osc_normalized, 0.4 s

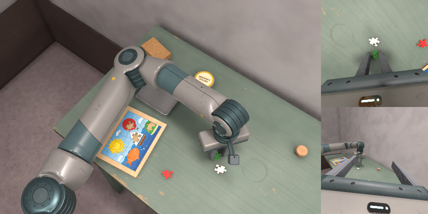R 659 -112 322, 6 100 -7, 100 -6 4, 128. L 539 352 14, 0 0 -100, -99 -15 0, 29. Camera 354 32 995, 3 46 -89, 99 -12 -3

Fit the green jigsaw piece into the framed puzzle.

[0.000, 0.000, 0.000, 0.000, 0.000, 0.000, -1.00, -0.041, 0.023, 0.062, 0.015, -0.070, 0.111, 0.61]
